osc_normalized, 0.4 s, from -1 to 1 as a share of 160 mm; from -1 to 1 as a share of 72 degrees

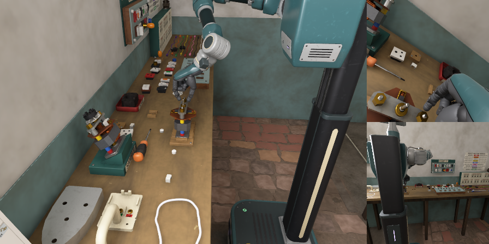R 434 6 933, 1 -1 -100, 98 -18 1, 10, tips 14 29 124, 15 64 125, 7 45 71, -10 39 63, -21 39 57. Base. Camera 347 924 1375, 8 -86 -51, -100 -10 0

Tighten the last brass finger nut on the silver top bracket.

[-0.002, 0.006, -0.001, 0.002, 0.003, -0.072, 0.98, 0.003, 0.030, 0.000, 0.003, -0.042, -0.005, 0.000, -0.012, 0.017, 0.000, 0.004, 0.011, 0.000, 0.004, 0.011, 0.000, 0.000, 0.000]
